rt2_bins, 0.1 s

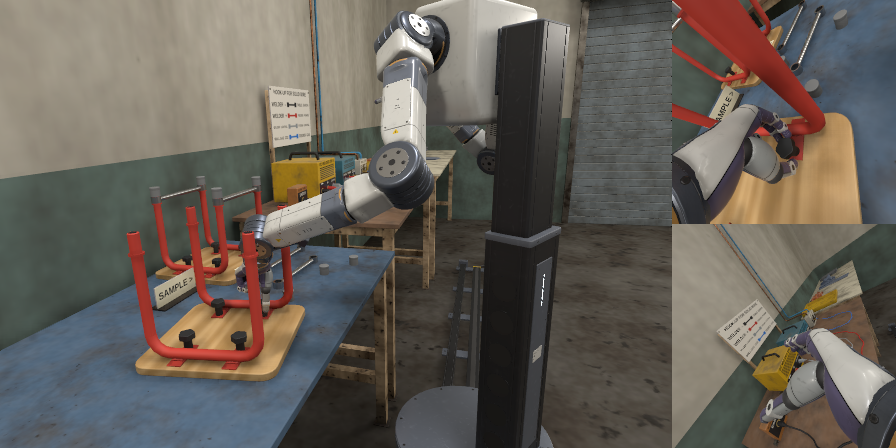R 570 -232 1260, 85 46 -25, 50 -86 11, 96, tips 15 -12 123, 21 106 124, 4 106 125, -13 107 122, -28 104 102. L 265 514 776, -1 0 -100, -95 30 1, 33, tips 15 -23 124, 24 -70 125, 6 -71 125, -10 -40 66, -22 -40 59. Base. Camera -559 958 1201, 74 -62 -25, -65 -76 -4

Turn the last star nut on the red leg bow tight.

0 128 128 128 128 128 128 0 128 128 128 128 128 128 128 128 128 128 128 128 128 128 128 129 128 128 127 127 131 187 128 126 128 128 131 128 128 130 128 128 128 128 128 128 128 128 128 128
